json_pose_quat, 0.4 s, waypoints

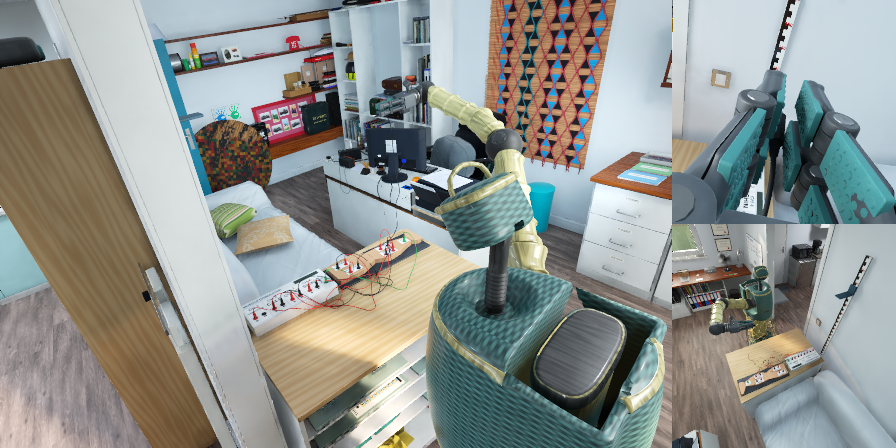R 824 -503 1597, 26 96 -11, 97 -26 0, 11. Base. Camera -257 654 1954, 69 -54 -48, -66 -74 -13
{"arm": {"position": [0.824, -0.503, 1.597], "rotation": [0.406, -0.592, -0.452, -0.530], "gripper": 0.011}, "base": [0.000, 0.000, 0.000]}

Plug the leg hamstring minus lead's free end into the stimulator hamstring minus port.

{"arm": {"position": [0.823, -0.454, 1.654], "rotation": [0.401, -0.595, -0.435, -0.544], "gripper": 0.000}}
